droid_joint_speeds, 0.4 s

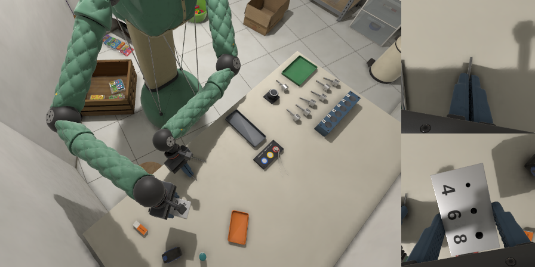R joints 46 52 -31 87 -113 93 -19, 862 -525 131, 20 15 -97, 61 -79 0, 60. L joints 53 -15 -72 70 7 -94 -101, 776 -388 16, 61 10 -79, 16 -99 -1, 2. Torso joints 680. Camera 1011 -533 1021, -32 27 -91, 62 78 1

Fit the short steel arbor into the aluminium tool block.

[0.00, 0.00, 0.00, 0.00, 0.00, 0.00, 0.00, 0.55, 0.06, 0.00, 0.04, 0.07, 0.04, -0.10, -0.03, 1.00, 0.000]
